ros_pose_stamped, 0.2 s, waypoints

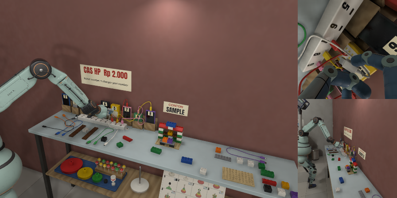R 497 -476 104, 79 -21 -57, 58 -2 81, 24, tips 0 27 98, 16 6 133, -14 6 131. Base. Camera -825 -953 829, 91 13 -39, 15 -99 4
pose: {position: {x: 0.4974, y: -0.4761, z: 0.1045}, orientation: {x: 0.666, y: 0.585, z: 0.257, w: 0.386}}
gripper: {position: 0.0236}
thumb: {thumb_x: 0.0000, thumb_y: 0.0265, thumb_z: 0.0979}
index: {index_x: 0.0163, index_y: 0.0061, index_z: 0.1334}
middle: {middle_x: -0.0141, middle_y: 0.0064, middle_z: 0.1308}
base: {forward: 0.0000, left: 0.0000, turn_left: 0.000}

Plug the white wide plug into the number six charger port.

pose: {position: {x: 0.4979, y: -0.4754, z: 0.1043}, orientation: {x: 0.665, y: 0.585, z: 0.258, w: 0.386}}
gripper: {position: 0.0086}
thumb: {thumb_x: 0.0000, thumb_y: 0.0266, thumb_z: 0.0988}
index: {index_x: 0.0080, index_y: 0.0054, index_z: 0.1292}
middle: {middle_x: -0.0055, middle_y: 0.0054, middle_z: 0.1262}
base: {forward: 0.0000, left: -0.0002, turn_left: 0.000}
